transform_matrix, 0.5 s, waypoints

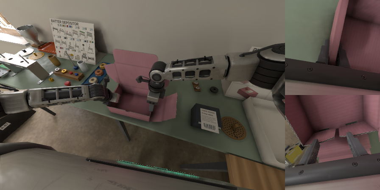R 389 -1 87, -5 2 -100, 99 -14 -5, 64. L 424 228 27, 46 -5 -89, -10 -99 1, 15. Base. Head 9 54. Camera 108 10 536, 59 9 -80, 15 -99 0
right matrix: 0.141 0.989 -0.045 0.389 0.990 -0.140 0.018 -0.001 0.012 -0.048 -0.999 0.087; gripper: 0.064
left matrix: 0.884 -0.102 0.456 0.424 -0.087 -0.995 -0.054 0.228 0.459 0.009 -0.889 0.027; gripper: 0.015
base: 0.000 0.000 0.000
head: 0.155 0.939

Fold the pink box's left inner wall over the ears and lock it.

right matrix: 0.139 0.989 -0.053 0.389 0.990 -0.138 0.007 -0.004 0.000 -0.053 -0.999 0.075; gripper: 0.066
left matrix: 0.894 -0.108 0.435 0.423 -0.099 -0.994 -0.044 0.230 0.437 -0.004 -0.899 0.009; gripper: 0.011
